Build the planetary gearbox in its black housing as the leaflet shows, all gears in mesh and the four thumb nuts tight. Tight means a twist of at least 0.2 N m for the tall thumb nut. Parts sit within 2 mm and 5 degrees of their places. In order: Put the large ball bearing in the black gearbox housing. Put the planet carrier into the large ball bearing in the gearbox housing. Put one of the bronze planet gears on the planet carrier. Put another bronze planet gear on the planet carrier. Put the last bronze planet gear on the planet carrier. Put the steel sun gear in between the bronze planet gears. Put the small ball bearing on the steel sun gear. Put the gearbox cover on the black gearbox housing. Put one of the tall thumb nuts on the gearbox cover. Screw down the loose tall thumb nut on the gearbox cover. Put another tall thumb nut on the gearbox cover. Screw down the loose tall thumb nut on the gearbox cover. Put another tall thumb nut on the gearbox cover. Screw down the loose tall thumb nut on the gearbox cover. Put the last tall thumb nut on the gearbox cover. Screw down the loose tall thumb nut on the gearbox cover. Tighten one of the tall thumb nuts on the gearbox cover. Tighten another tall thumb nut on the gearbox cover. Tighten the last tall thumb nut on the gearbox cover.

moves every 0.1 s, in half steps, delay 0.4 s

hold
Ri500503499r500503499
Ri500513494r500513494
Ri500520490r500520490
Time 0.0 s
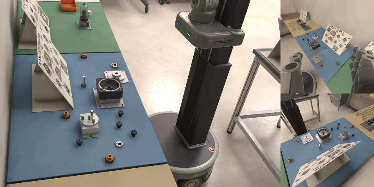C536 R495646699459552425412501548152t500408676i530590678m500590678r470590678e576553690

Ri500528482r500528482
Ri500522485r500522485
Ri500515489r500515489
Ri500508494r500508494
hold
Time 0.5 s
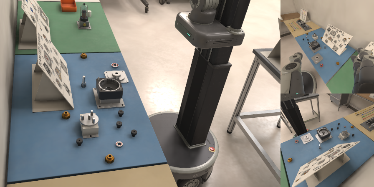C536 R495646699459552425412501548152t500408676i530605672m500590678r470605672e576553690

Rt500501500m500499500
R497498491508504499500t500509500m500491500
R493498481521512498500t500512500m500488500
R491510468531520495500t500511500m500489500
R491530460539524495500t500509499m500490499
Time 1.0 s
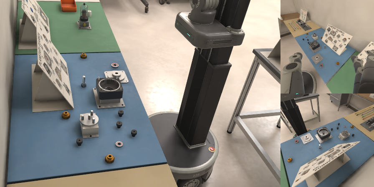C536 R495646699459552425412501548152t500407676i530624658m500590678r470624658e576553690

R487544459544526493500t500508499m500489499
R486554461544526491500t500507500m500489500
R486558461542526491500t500507500m500488500
R488556463538524490500t500507500m500487500
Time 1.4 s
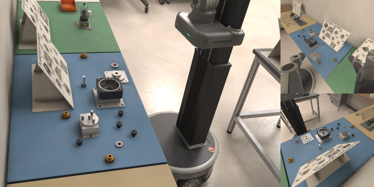C536 R493648694453564439418494557135t500419676i530623658m500577679r470623658e583547675

R491548470532518493500t500508500m500488500
R494542477523512494500t500508500m500488500
R496540479521510496500t500508499m500488498
R494540479521510496500t500509500m500488494
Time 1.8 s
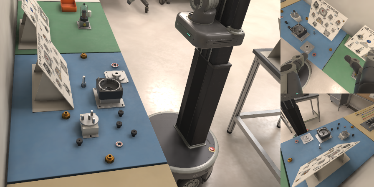C536 R490659687450580467428482567116t500426676i530623658m500566678r470623658e589545663

R494540479519510495500t500509500m500488489
R493532483515508496500t500510500m500488484
R496524487509504497500t500510500m500496493
R499520492504502499500t500510499m500496493
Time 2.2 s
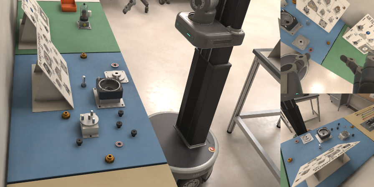C536 R489669682451586489434472570093t500435676i530623658m500551678r470623658e591544660

R499520492504502499500t500511493
R497520491504502499500t500512488
R499520492504502499500t500512484
R499520494504502499500t500511492i500501499m500495498r500501499
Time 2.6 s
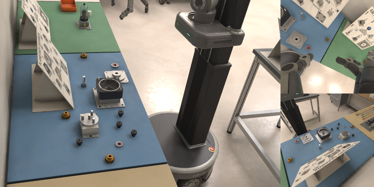C536 R487676679453588501437466570067t500445676i530623658m500536663r470623658e587545660

R499520494504502499500t500499501m500500499
R499520492506502499500t500499499m500501500
R499520492t500500496i500502498r500502498
R497520491504502499500t500505498i500501499m500493498r500501499
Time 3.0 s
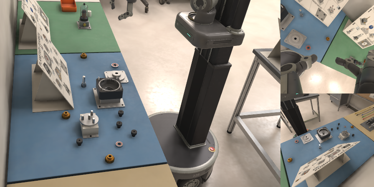C536 R487681677454589504438465570051t500459666i530623658m500534660r470623658e583545662

R497522493504502499500t500498501i500502498m500501500r500502498
R498532489504498499500t500500499m500499500
R500544488i500504496m500504501r500504496
R500548488502498498500t500501497
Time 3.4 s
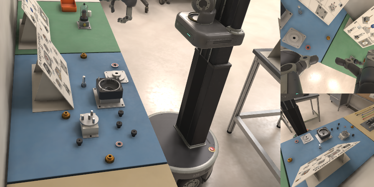C536 R487686675455589508439463569047t500463660i530622659m500534660r470622659e577546660

R500548486502496498500e446520458
R501552484502494500500t500500499e441524455
R506580477498490498500i500504496r500504496e413540461
R509606473495486495500e391558475
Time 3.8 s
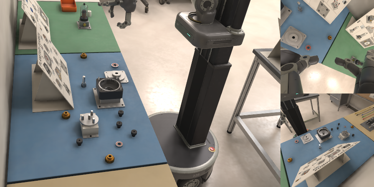C536 R486692673456589510438462568045t500464659i530622660m500532660r470622660e570548656

R513614472486482489500e389568505
R516608476481478482500e400568529
R518592481477480480500e414564548
R515576486477482480500e435554572
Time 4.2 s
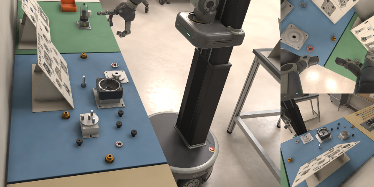C536 R487706669457590508434462565046t500464658i530622659m500534660r470622659e556554648

R512566492479482480500e446552586
R509562495481486482500e452554569
R505558497486490487500
R503546496491494494500
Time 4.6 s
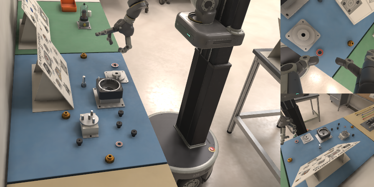C536 R491731663469595489420481557046t500464658i530622659m500534660r470622659e530572655

R500520498
hold
R500498502
hold
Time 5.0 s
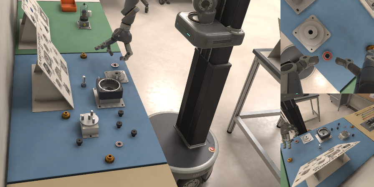C536 R493743661482595476414496550046t500464658i530622659m500534660r470622659e522581664

hold
hold
R499512504500500498500
R497524508
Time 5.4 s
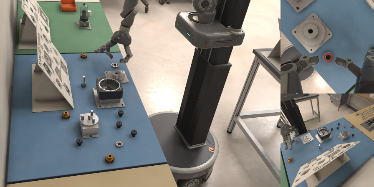C536 R493746661482595474413497549046t500464658i530622659m500534660r470622659e520584666

R492528509
R495528507
R497526504
R500524502
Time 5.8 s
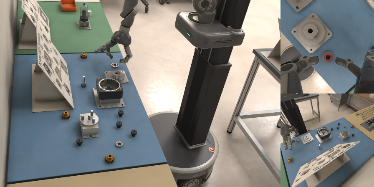C536 R493748662483595474413498549046t500464658i530622659m500534660r470622659e519586667

R500514500
hold
R500500500
hold
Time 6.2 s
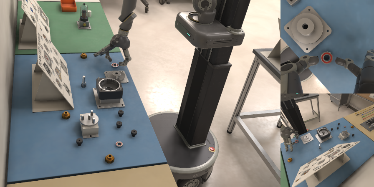C536 R492753663483595474413498549046t500464658i530622659m500534660r470622659e516590668

hold
R500504500
R500508500
R500512500
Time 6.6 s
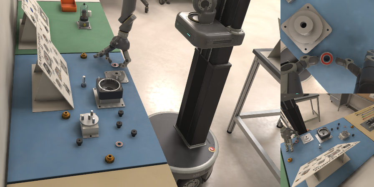C536 R492755663483595474413498549046t500464658i530622659m500534660r470622659e515592668

R500512500
R500512500r500505496
R500500500500500500500r500505496
Rr500505495
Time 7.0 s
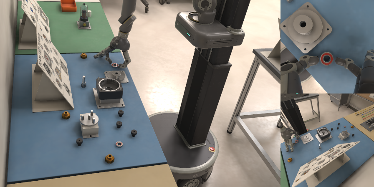C536 R492756663483595474413498549046t500464658i530622659m500534660r470622659e514593668

Rr500499500
hold
Rr500499500
Rr500497503
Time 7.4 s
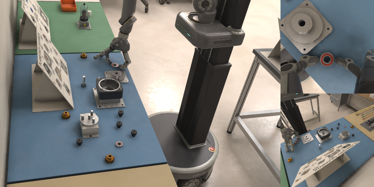C536 R492757663482595475413497549046t500464657i530622659m500534660r470627655e514594667

Ri500503497r500502498
R502496498498500498500t500500501m500499500
R502492498t500504500i500501499m500492498r500500499
R500490500498502498500t500510497i500498502m500483494r500497502
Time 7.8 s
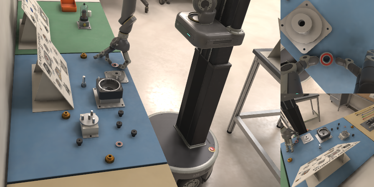C536 R492757663482595475413497549046t500464658i530622659m500534660r470623659e514594668

Rt500516493i500495504m500476489r500495504
Rt500501500i500505496m500504502r500502498
Rt500496502i500505496r500506495
Ri500505496r500507494
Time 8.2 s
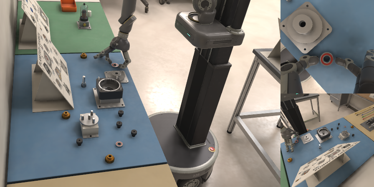C536 R492756663483595475413498549045t500464658i530621660m500532659r470621660e514593668

Rt500494503i500505496r500508493
Rm500505503r500506495
Rt500499500m500505503
Rt500498500m500498501r500504496
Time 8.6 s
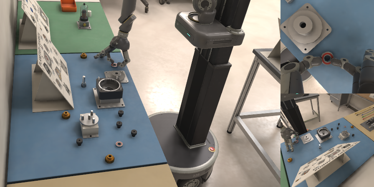C536 R492755663483595474413498550031t500471657i530621660m500526658r470617663e515592668

R498500500t500507500m500495500
R496502499
R496504499t500506500m500495500
Rt500501500m500499500
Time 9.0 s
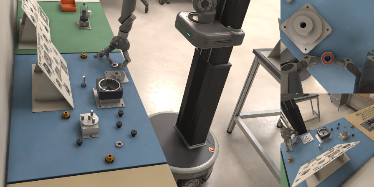C536 R492756663483595474413498550040t500467658i530623659m500531660r470622659e515592668

Rt500501499i500501499m500495498r500503497
Rt500504497i500497502m500490495r500499500
R500500500t500507496i500493506m500485493r500496503
Ri500491507m500486494r500493505
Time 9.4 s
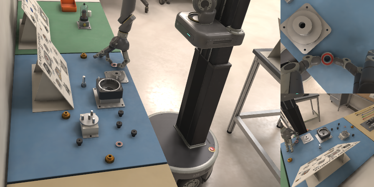C536 R491756663483595474413498550033t500471658i530623659m500527660r470620661e515593668

Rt500509496i500493505m500486494r500493506
R502498498i500494504r500493505
R503482494i500494504
R502462490i500493504r500494504
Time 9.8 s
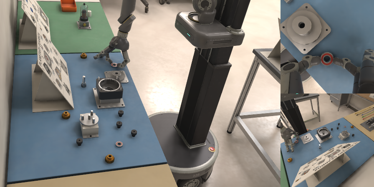C536 R491756663483595474413498550033t500470658i530616664m500526660r470617663e515593668

R499454473498504500500r500494504
R496458453498506500500i500495503r500494504
R495462426500508500500i500495503
R494462408500512498500e524464443
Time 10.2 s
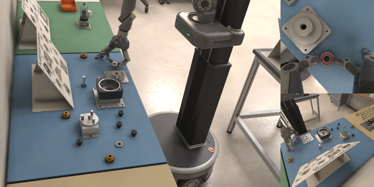C536 R491753662483595475413498550033t500470658i530609670m500526660r470610668e516591668

R493460397500512498500
R492458395500512500500
R492458397500514500500
R493458399500514500500
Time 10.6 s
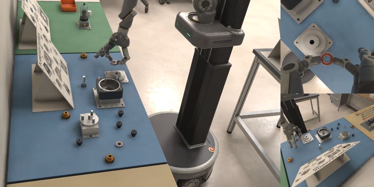C536 R490744650482595475416498555033t500470658i530602674m500526660r470605672e521582663

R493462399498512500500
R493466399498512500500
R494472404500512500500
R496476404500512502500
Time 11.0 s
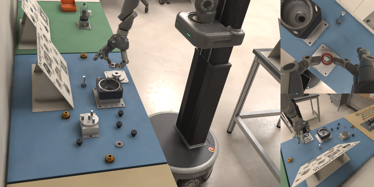C536 R488734627480595478423498563033t500470658i530600675m500526660r470604673e528574651

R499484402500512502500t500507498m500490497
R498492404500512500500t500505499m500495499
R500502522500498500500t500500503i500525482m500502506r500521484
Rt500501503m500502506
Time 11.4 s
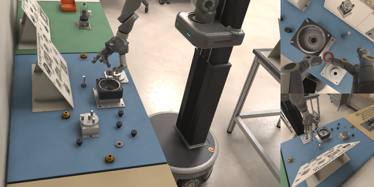C536 R487727605478595479429499571018t500475656i530600675m500517656r470604673e533570643

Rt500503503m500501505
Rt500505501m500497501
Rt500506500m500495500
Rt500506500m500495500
